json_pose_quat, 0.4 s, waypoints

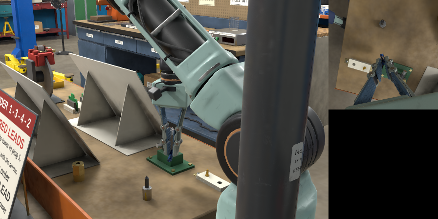R 517 -197 98, -2 4 -100, 81 59 0, 11. Base. Camera -282 386 535, 78 -54 -32, -57 -82 0
{"arm": {"position": [0.517, -0.197, 0.098], "rotation": [0.019, -0.453, -0.891, -0.012], "gripper": 0.011}, "base": [0.000, 0.000, 0.000]}

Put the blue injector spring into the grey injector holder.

{"arm": {"position": [0.538, -0.211, 0.130], "rotation": [-0.178, -0.386, -0.902, 0.074], "gripper": 0.000}}
